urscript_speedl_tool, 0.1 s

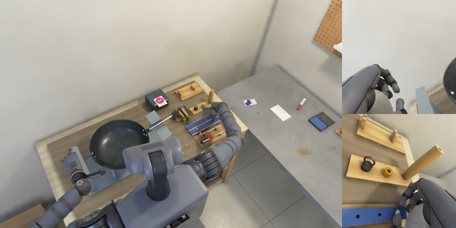R 302 1448 1148, 0 100 0, -2 0 100, 9, tips 17 30 106, 18 64 108, 7 44 74, -10 40 66, -21 39 60. L -446 1224 684, -34 77 54, 40 64 -65, 4, tips 18 -33 106, 18 -61 107, 7 -43 74, -10 -40 66, -21 -39 60. Base. Camera 1478, 1 78 62, 100 -2 0

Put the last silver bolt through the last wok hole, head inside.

speedl(in_tool([0.000, 0.000, 0.000, 0.00, 0.00, 0.00]), a=5) # right
rq_move(232) # right
set_thumb([0.000, 0.000, 0.000]) # right
set_index([0.000, 0.000, 0.000]) # right
set_middle([0.000, 0.000, 0.000]) # right
set_ring([0.000, 0.000, 0.000]) # right
set_little([0.000, 0.000, 0.000]) # right
speedl(in_tool([0.000, 0.000, 0.000, 0.00, 0.00, 0.00]), a=5) # left
rq_move(245) # left
set_thumb([0.000, 0.000, 0.000]) # left
set_index([0.000, 0.000, 0.000]) # left
set_middle([0.000, 0.000, 0.000]) # left
set_ring([0.000, 0.000, 0.000]) # left
set_little([0.000, 0.000, 0.000]) # left
set_base([0.000, 0.000, 0.00])
